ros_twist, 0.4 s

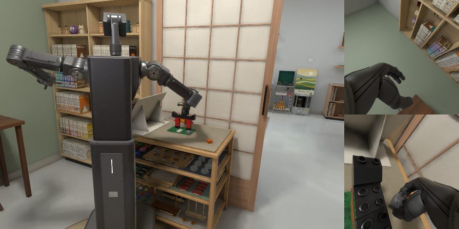R 513 -445 84, -8 -1 -100, 99 10 -8, 26, tips 12 20 104, 20 59 105, 5 59 105, -8 34 50, -18 33 45. L 440 600 346, 54 45 -71, -54 -45 -71, 41, tips 13 -12 104, 20 -66 105, 5 -66 105, -8 -33 55, -18 -33 50. Base. Camera -1232 -242 578, 97 -6 -25, -5 -100 3

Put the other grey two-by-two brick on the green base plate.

right_twist: {linear: {x: -0.053, y: 0.063, z: 0.209}, angular: {x: 0.01, y: -0.01, z: -0.31}}
right_gripper: {position: 0.012}
right_thumb: {thumb_x: 0.000, thumb_y: 0.000, thumb_z: 0.000}
right_index: {index_x: 0.000, index_y: 0.000, index_z: 0.000}
right_middle: {middle_x: 0.000, middle_y: 0.000, middle_z: 0.000}
right_ring: {ring_x: 0.000, ring_y: 0.002, ring_z: -0.004}
right_little: {little_x: 0.000, little_y: 0.002, little_z: -0.004}
left_twist: {linear: {x: 0.000, y: 0.000, z: 0.000}, angular: {x: 0.00, y: 0.00, z: 0.00}}
left_gripper: {position: 0.041}
left_thumb: {thumb_x: 0.000, thumb_y: 0.000, thumb_z: 0.000}
left_index: {index_x: 0.000, index_y: 0.000, index_z: 0.000}
left_middle: {middle_x: 0.000, middle_y: 0.000, middle_z: 0.000}
left_ring: {ring_x: 0.000, ring_y: 0.000, ring_z: 0.000}
left_little: {little_x: 0.000, little_y: 0.000, little_z: 0.000}
cmd_vel: {linear: {x: 0.000, y: 0.000}, angular: {z: 0.000}}
